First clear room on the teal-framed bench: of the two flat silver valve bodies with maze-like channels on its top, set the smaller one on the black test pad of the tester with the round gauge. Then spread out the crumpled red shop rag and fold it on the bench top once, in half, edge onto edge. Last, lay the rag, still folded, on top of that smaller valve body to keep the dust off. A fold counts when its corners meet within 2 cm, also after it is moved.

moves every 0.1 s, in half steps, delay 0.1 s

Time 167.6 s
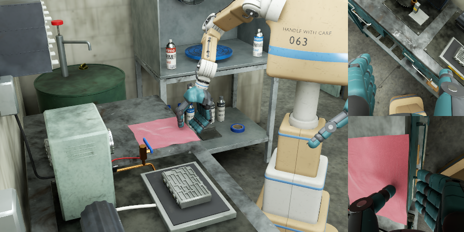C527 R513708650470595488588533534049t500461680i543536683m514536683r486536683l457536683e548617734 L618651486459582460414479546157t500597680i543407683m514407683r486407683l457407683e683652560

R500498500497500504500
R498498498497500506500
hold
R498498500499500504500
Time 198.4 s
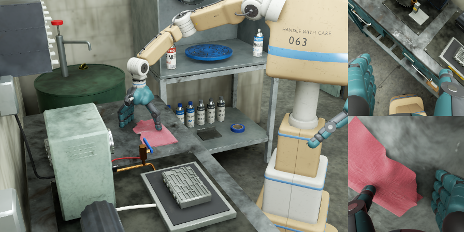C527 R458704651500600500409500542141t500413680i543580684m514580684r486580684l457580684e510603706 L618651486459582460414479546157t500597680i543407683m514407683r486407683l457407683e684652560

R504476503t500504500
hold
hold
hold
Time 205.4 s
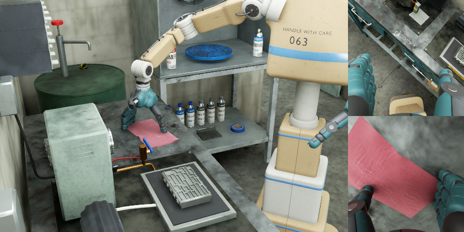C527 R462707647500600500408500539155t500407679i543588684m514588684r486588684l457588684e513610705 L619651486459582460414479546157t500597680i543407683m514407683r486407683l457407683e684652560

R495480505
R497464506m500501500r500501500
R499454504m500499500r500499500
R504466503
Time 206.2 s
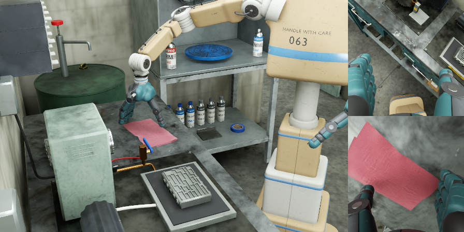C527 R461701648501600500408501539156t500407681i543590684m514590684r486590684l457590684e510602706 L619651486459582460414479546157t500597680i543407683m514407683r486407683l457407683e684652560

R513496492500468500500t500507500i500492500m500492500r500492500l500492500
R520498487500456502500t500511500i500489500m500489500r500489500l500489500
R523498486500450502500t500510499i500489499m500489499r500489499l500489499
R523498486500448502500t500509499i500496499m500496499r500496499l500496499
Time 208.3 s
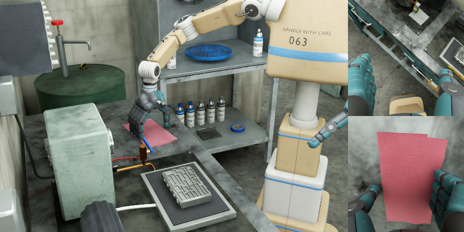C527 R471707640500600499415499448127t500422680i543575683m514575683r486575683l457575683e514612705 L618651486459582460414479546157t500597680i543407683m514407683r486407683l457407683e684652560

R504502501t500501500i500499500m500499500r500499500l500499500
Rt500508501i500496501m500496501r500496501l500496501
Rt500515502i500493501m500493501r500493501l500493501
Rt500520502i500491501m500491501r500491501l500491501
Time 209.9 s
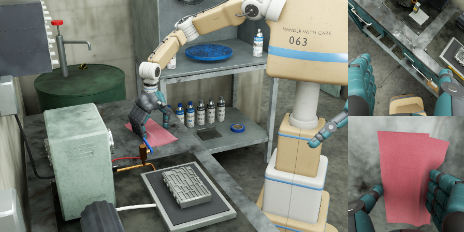C527 R471707640500600500415500448104t500433680i543563684m514563684r486563684l457563684e514612705 L619651486459582460414479546157t500597680i543407683m514407683r486407683l457407683e684652560

Rt500525499i500490500m500490500r500490500l500490500
Rt500497500i500500499m500500499r500500499l500500499
R502502500t500501500i500500499m500500499r500500499l500500499
R502500500t500503500i500498500m500498500r500498500l500498500
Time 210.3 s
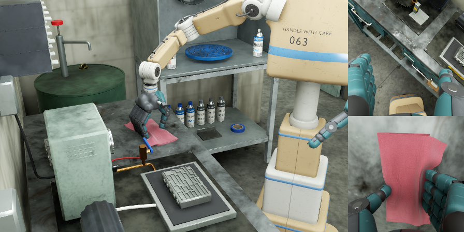C527 R471707640500600500415500447078t500451680i543555684m514555684r486555684l457555684e514612705 L619651486459582460414479546157t500597680i543407683m514407683r486407683l457407683e684652561

R504500503t500504500
Rt500501500i500497500m500497500r500497500l500497500
Rt500497500i500496500m500496500r500496500l500496500
Rt500503500i500499500m500499500r500499500l500499500
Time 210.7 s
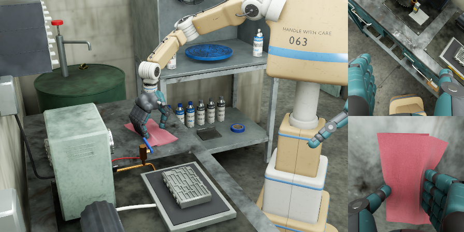C527 R471707640500600500415500448078t500450680i543554684m514554684r486554684l457554684e514612705 L618651486459582460414479546157t500597680i543407683m514407683r486407683l457407683e684652560

Rt500506500i500498500m500498500r500498500l500498500
hold
Rt500505500
Rt500503500
hold
R504492501500500500500t500502500
R506488503500500498500t500501500
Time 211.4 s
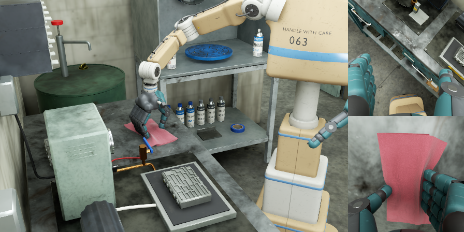C527 R471707640500600500415500448074t500452680i543552684m514552684r486552684l457552684e514612705 L619651486459582460414479546157t500597680i543407683m514407683r486407683l457407683e684652561

R508484503503502496500t500501500
R511484506505500493500
R513488506506500491500t500494500i500499500m500499500r500499500l500499500
R511494508506500491500
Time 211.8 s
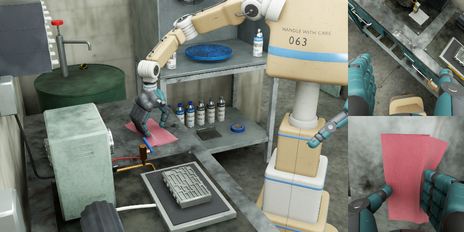C527 R472705641504600502415504448073t500453680i543552684m514552684r486552684l457552684e513611705 L618651486459582460414479546157t500597680i543407683m514407683r486407683l457407683e684652560

R507496505503500492500
hold
R504496501
R504496503
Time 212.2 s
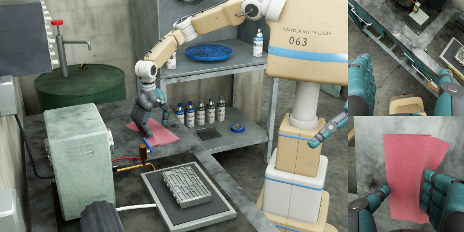C527 R474705641509599505415510448077t500448680i543551684m514551684r486551684l457551684e512612703 L618651486459582460414479546157t500597680i543407683m514407683r486407683l457407683e684652560

R502500502497500506500
R500506500496500510500
R504510503494500511500
R504512503492500513500
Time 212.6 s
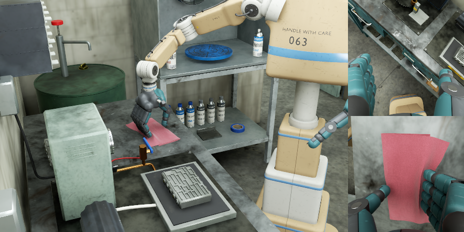C527 R473706641505600503415506448077t500447680i543551684m514551684r486551684l457551684e514611705 L618651486459582460414479546157t500597680i543407683m514407683r486407683l457407683e684652560

R504508503
R504502503498500502500t500502500i500498500m500498500r500498500l500498500
Rt500505500
Rt500512499i500495500m500495500r500495500l500495500
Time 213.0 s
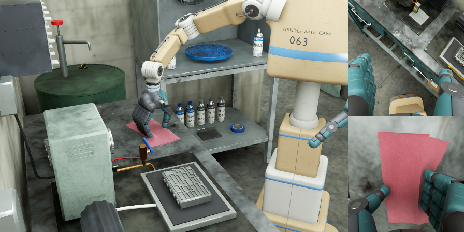C527 R474707641500600500415500448077t500448680i543550683m514550683r486550683l457550683e514611707 L619651486459582460414479546157t500597680i543407683m514407683r486407683l457407683e684652561

Rt500518498i500493500m500493500r500493500l500493500
R504500503t500518497i500492499m500492499r500492499l500492499
Rt500517497i500490499m500490499r500490499l500490499
Rt500510498
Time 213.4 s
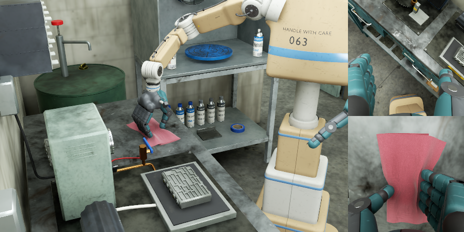C527 R473707641499600500415499448059t500460679i543545683m514545683r486545683l457545683e514610707 L618651486459582460414479546157t500597680i543407683m514407683r486407683l457407683e684652561

Rt500503500i500496500m500496500r500496500l500496500
Rt500493503i500501501m500501501r500501501l500501501
Rt500487503i500504501m500504501r500504501l500504501
R503500505t500487503
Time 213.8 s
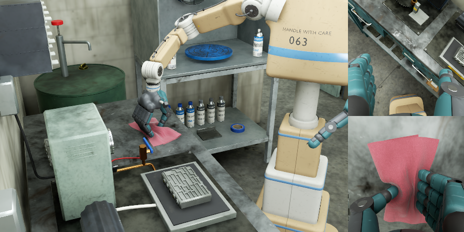C527 R473707641499600500415499448047t500466678i543539683m514539683r486539683l457539683e514610707 L618651486459582460414479546157t500597680i543407683m514407683r486407683l457407683e684652560

Rt500488501r500504500l500504500
Rt500490501r500503500l500503500
R504502503t500491501
Rt500498501i500498500m500498500r500499500l500499500
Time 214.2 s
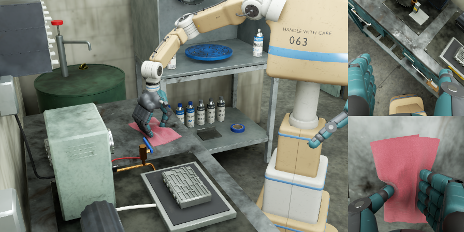C527 R473707641500600500415500448060t500456680i543542683m514542683r486542683l457542683e514610707 L619651486459582460414479546157t500597680i543407683m514407683r486407683l457407683e684652561

Rt500505500r500498500l500498500
R504500503t500515497i500494499m500494499r500494499l500494499
Rt500524495i500491499m500491499r500491499l500491499
Rt500527493i500489498m500489498r500489498l500489498
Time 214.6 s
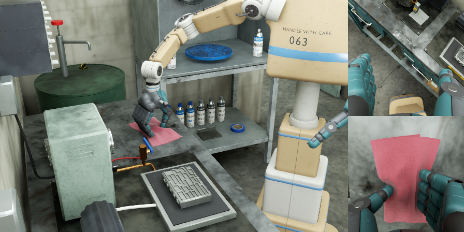C527 R474707641500600500415500448057t500457680i543540683m514540683r486540683l457540683e514610707 L618651486459582460414479546157t500597680i543407683m514407683r486407683l457407683e684652561

R504500503i500490499m500490499r500490499l500490499
Rt500511498i500492499m500492499r500492499l500492499
R504500503t500501501i500495500m500495500r500495500l500495500
Rt500496504i500498501m500498501r500498501l500498501
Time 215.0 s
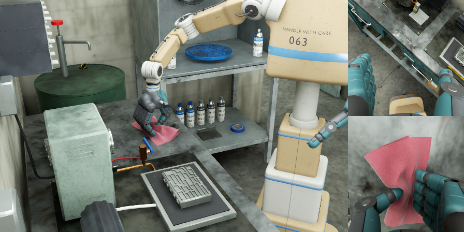C527 R473707641499600500415499448023t500480674i543529682m514529682r486529682l457529682e514610707 L618651486459582460414479546157t500597680i543407683m514407683r486407683l457407683e684652560

R504500503t500494504
Rt500494503
Rt500494502i500502501m500502501r500502501l500502501
Rt500490502i500505501m500505501r500505501l500505501
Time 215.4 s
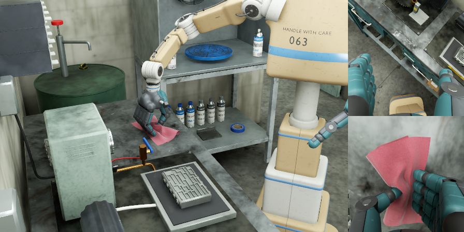C527 R473707641499600500415499448025t500477678i543527682m514527682r486527682l457527682e514611707 L619651486459582460414479546157t500597680i543407683m514407683r486407683l457407683e684652561

Rt500488502i500507501m500507501r500507501l500507501
R504502503t500489502m500507501r500507501l500507501
Rt500491501r500506501l500506501
R504502503t500492502r500505501l500505501
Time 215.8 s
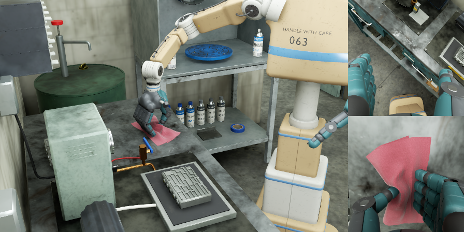C527 R474707641499600500415499448038t500468679i543532683m514532683r486532683l457532683e514611707 L619651486459582460414479546157t500597680i543407683m514407683r486407683l457407683e684652561

Rt500492501
Rt500493501m500501500
Rt500493501
R504502503
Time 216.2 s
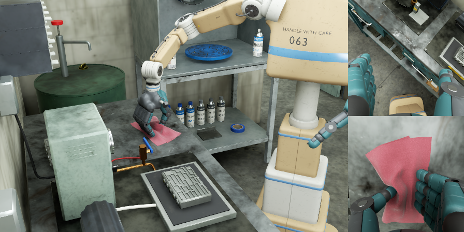C527 R474707641499600500415499448045t500463680i543534683m514534683r486534683l457534683e514610707 L618651486459582460414479546157t500597680i543407683m514407683r486407683l457407683e684652561

hold
hold
R505502505t500490500i500506500m500506500r500509500l500509500
R507502505500500498500t500489500r500511500l500511500
R509500508
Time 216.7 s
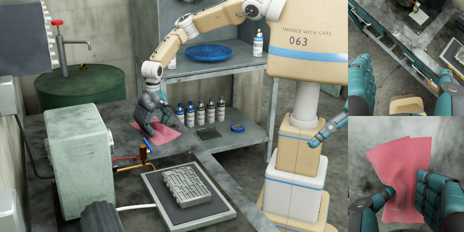C527 R474707641500600500415500448050t500460680i543536683m514536683r486536683l457536683e514610707 L618651486459582460414479546157t500597680i543407683m514407683r486407683l457407683e684652561

R509500506501500496500t500489500i500504500m500504500r500511500l500511500
R509500506t500495500i500504500m500504500r500511500l500511500
R507500505501500496500t500499500i500504500m500504500r500511500l500511500
R507500505503500496500t500499500i500504500m500504500r500513500l500513500
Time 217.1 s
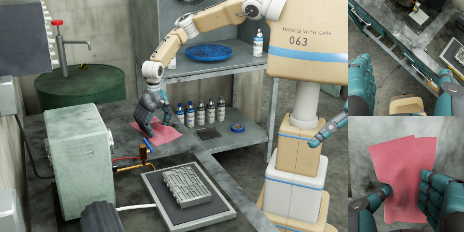C527 R475707642501600501415501448069t500449680i543544683m514544683r486544683l457544683e514610707 L618651486459582460414479546157t500597680i543407683m514407683r486407683l457407683e684652561

R507500505503500494500
R507500505503500492500t500496500i500503500m500503500r500513500l500513500
R507500505504500490500i500502500m500502500
R507500505504500490500t500495500i500502501m500502501r500512500l500512500
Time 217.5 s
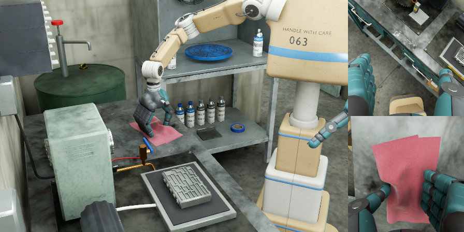C527 R476706643503600503415504448079t500448680i543553683m514553683r486553683l457553683e514611707 L619651486459582460414479546157t500597680i543407683m514407683r486407683l457407683e684652560

R507500505504500490500
R508500503504500490500
R506502503504500490500m500497500r500507500l500507500
R506502503i500496500m500495500r500505499l500505499
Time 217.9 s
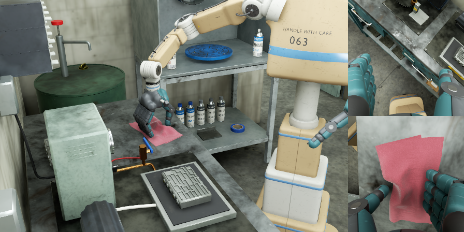C527 R477706643507600505415508448086t500445680i543557684m514557684r486557684l457557684e514611706 L619651486459582460414479546157t500597680i543407683m514407683r486407683l457407683e683652561

Ri500495500m500494500r500504500l500504500
Ri500494500m500493500r500503500l500503500
Ri500493500m500493500r500503500l500503500
Ri500492500m500492500r500502500l500502500
R517504509501502494500m500492500r500501500l500501500
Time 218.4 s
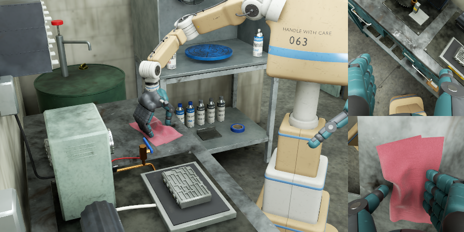C527 R477706643507600505415509448086t500444680i543557683m514557683r486557683l457557683e513611705 L618651486459582460414479546157t500597680i543407683m514407683r486407683l457407683e684652560

R538502515501504494500i500492500m500491500
R553502521501506494500i500492500r500501500l500501500
R559502524501508496500i500492500m500494500
R559502524501508496500m500498500r500502500l500502500
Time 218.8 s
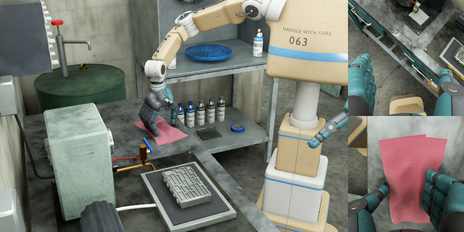C527 R485706646508600505413509451084t500444680i543554683m514554683r486554683l457554683e515607710 L619651486459582460414479546157t500597680i543407683m514407683r486407683l457407683e684652561

R559502524501508494500i500493500m500499500r500502500l500502500
R559502522501508494500
R559502522501508494500
R559502522501508494500i500492500
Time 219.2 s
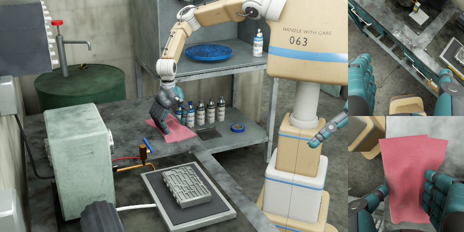C527 R496706649508600505411509455084t500444680i543554683m514554683r486554683l457554683e517603715 L619651486459582460414479546157t500597680i543407683m514407683r486407683l457407683e684652560

R559502522501508494500
R559502524501508494500
R557502524501508494500r500502500l500502500
R557502524501508496500
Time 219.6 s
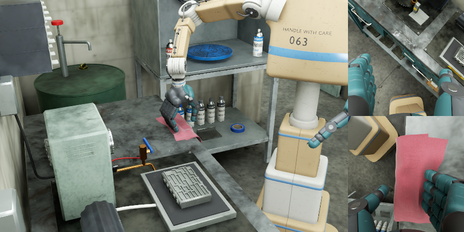C527 R507705653508600504409509460084t500444680i543554683m514554683r486554683l457554683e519598719 L619651486459582460414479546157t500597680i543407683m514407683r486407683l457407683e684652560

R557502522501508496500
R550502518501506494500
R529502511501504494500i500494500r500501500l500501500
hold
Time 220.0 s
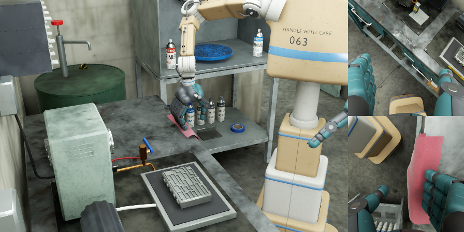C527 R517705657509600504407509464083t500444680i543554683m514554683r486554683l457554683e522597723 L619651486459582460414479546157t500597680i543407683m514407683r486407683l457407683e684652560

Ri500494501r500501501l500501501
hold
Ri500494501
hold
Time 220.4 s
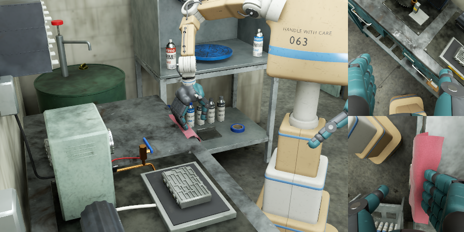C527 R517705657509600504407509464083t500444680i543553684m514553684r486553684l457553684e523597724 L618651486459582460414479546157t500597680i543407683m514407683r486407683l457407683e683652560

hold
Rr500502500l500502500
hold
Rm500501500
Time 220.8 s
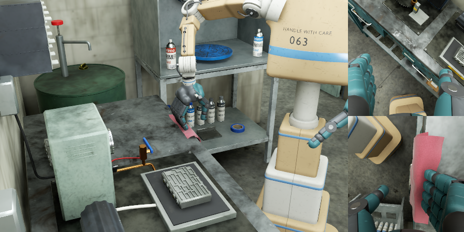C527 R517705657509600504407509464083t500444680i543553684m514553684r486553684l457553684e523596724 L618651486459582460414479546157t500597680i543407683m514407683r486407683l457407683e683652560

Ri500495500
hold
hold
hold
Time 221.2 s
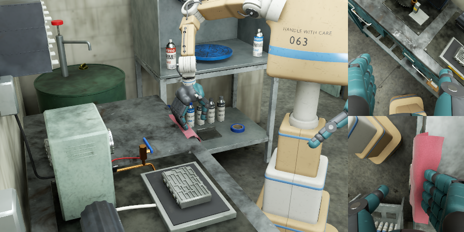C527 R517705657509600504407509464083t500444680i543553684m514553684r486553684l457553684e523596724 L619651486459582460414479546157t500597680i543407683m514407683r486407683l457407683e683652561

Rr500503500l500503500
R492502501m500501499
R476502496
R463502492
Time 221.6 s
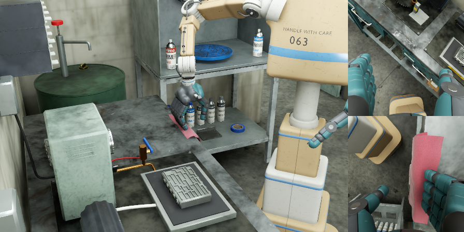C527 R516705656509600504407510464082t500444680i543553684m514553684r486553684l457553684e522596723 L619651486459582460414479546157t500597680i543407683m514407683r486407683l457407683e683652560

R461502489i500496500
R461502489
R461502491m500502500
R461502491i500497500
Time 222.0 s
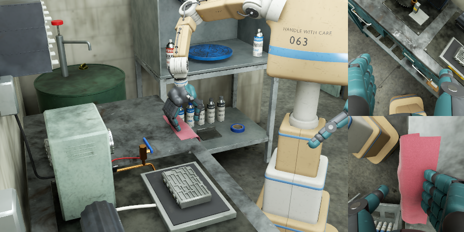C527 R507705654510599504407510465082t500444680i543552683m514552683r486552683l457552683e519597720 L618651486459582460414479546157t500597680i543407683m514407683r486407683l457407683e683652560

R461500489r500505500l500505500
R461500489
R463502490
R463502492i500497500m500501500r500505500l500505500
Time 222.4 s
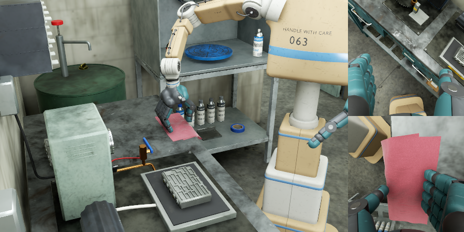C527 R498705651510599504407511465082t500444680i543553683m514553683r486553683l457553683e517600716 L618651486459582460414479546157t500597680i543407683m514407683r486407683l457407683e683652560

R463502492
R463502490i500497500
R463502490
R463502490
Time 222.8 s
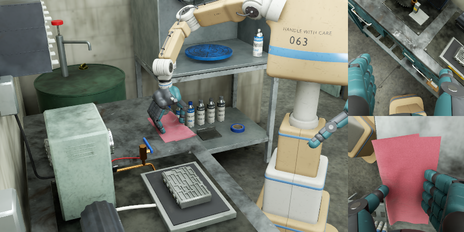C527 R490705649510599504407511464083t500444680i543553683m514553683r486553683l457553683e516603714 L619651486459582460414479546157t500597680i543407683m514407683r486407683l457407683e683652560

R463502490
R475502494r500505500l500505500
Ri500497500
hold
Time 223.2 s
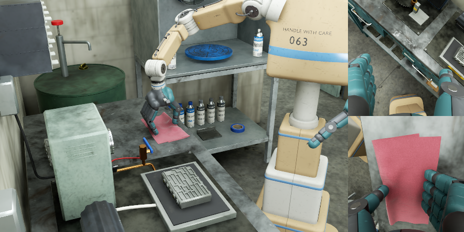C527 R484705647510599504407511464083t500444680i543553683m514553683r486553683l457553683e514606710 L618651486459582460414479546157t500597680i543407683m514407683r486407683l457407683e684652561

Ri500497501
R502496500500500500500t500499500i500498501r500506501l500506501
R502486500500500498500t500497500i500500501m500502500r500507500l500507500
R504474503499502496500i500500501r500507500l500506500
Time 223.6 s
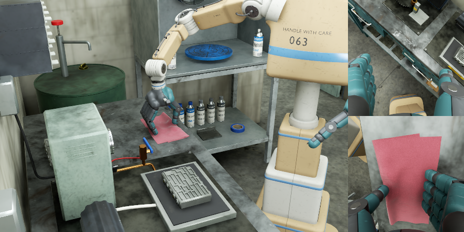C527 R484705647509599505407510464086t500444680i543555684m514555684r486555684l457555684e514605710 L618651486459582460414479546157t500597680i543407683m514407683r486407683l457407683e684652560

R507466493498502500500i500499500r500502500l500501500
R512466478497500504500i500499500r500499500
R517474462497500508500l500499500
R518482452494500509500
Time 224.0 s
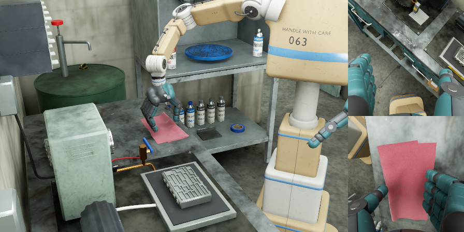C527 R485700644508600503407509465088t500442680i543556684m514556684r486556684l457556684e512600710 L619651486459582460414479546157t500597680i543407683m514407683r486407683l457407683e684652560

R516488452494500509500
R515490462497500508500
R510492477497500506500
hold
